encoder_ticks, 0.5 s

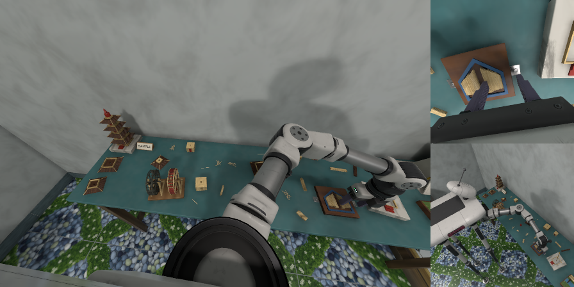R joints 22 91 103 78 86 78 80, 539 -521 34, 0 0 -100, 1 -100 0, 60. Torso joints 628. Base. Camera 248 11 638, 67 9 -74, 13 -99 0
2301,3088,3216,2930,3025,2938,2962,60,628,0,0,2048

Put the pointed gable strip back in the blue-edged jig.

2283,3103,3207,2952,3017,2948,2959,78,628,0,0,2048
